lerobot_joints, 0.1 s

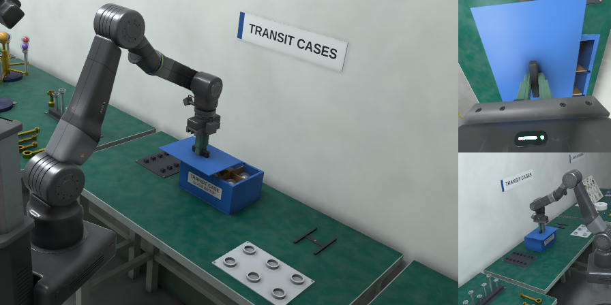R joints 16 36 81 0 64 -88, 531 -205 959, 0 1 -100, 95 -32 -1, 13. Torso joints 428. Base. Camera -908 -827 1729, 84 31 -44, 39 -91 11
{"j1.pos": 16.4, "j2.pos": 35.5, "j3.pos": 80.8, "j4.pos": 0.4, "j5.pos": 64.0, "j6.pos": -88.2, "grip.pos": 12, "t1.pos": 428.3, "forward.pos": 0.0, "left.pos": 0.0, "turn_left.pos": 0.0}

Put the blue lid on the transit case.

{"j1.pos": 20.5, "j2.pos": 38.2, "j3.pos": 77.2, "j4.pos": 0.1, "j5.pos": 64.8, "j6.pos": -92.1, "grip.pos": 7, "t1.pos": 428.4, "forward.pos": 0.0, "left.pos": 0.0, "turn_left.pos": 0.0}
